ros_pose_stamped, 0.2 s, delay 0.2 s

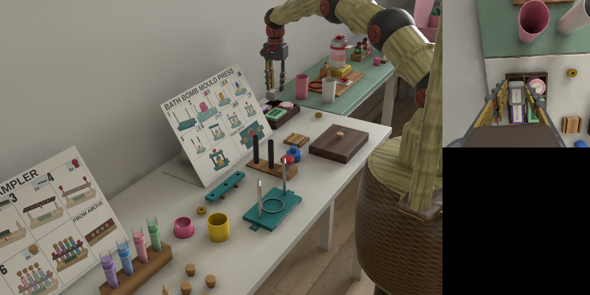R 812 -281 108, 1 0 -100, -99 -16 -1, 41. Base. Camera -325 990 820, 66 -55 -51, -67 -74 -8
pose: {position: {x: 0.8119, y: -0.2808, z: 0.1080}, orientation: {x: -0.763, y: 0.646, z: -0.002, w: 0.001}}
gripper: {position: 0.0411}
base: {forward: 0.0000, left: 0.0000, turn_left: 0.000}

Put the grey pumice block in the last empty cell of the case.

pose: {position: {x: 0.8130, y: -0.2801, z: 0.0755}, orientation: {x: -0.763, y: 0.646, z: -0.002, w: 0.001}}
gripper: {position: 0.0296}
base: {forward: 0.0001, left: -0.0001, turn_left: 0.000}
